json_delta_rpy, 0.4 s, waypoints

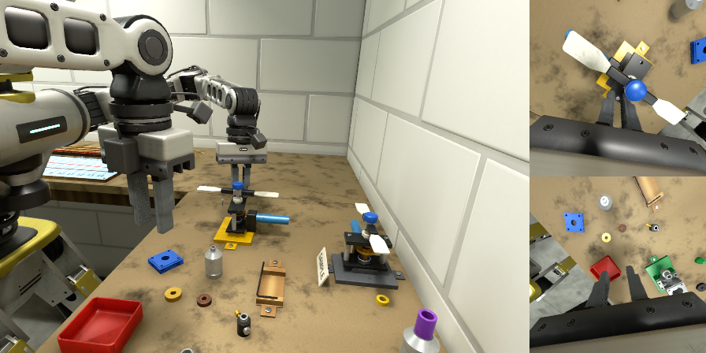R 391 -189 1023, 0 0 -100, 91 -41 0, 29. L 464 120 939, -1 -10 -100, -94 -33 4, 12. Base. Camera 553 -536 1210, -5 94 -33, 100 6 3

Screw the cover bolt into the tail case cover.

{"right": {"position": {"x": 0.0, "y": 0.1, "z": -0.3}}, "left": {"position": {"x": 0.0, "y": 0.0, "z": -1.0}, "rotation": {"roll": 0.0, "pitch": -0.1, "yaw": 0.0}, "grip": 0.01}}
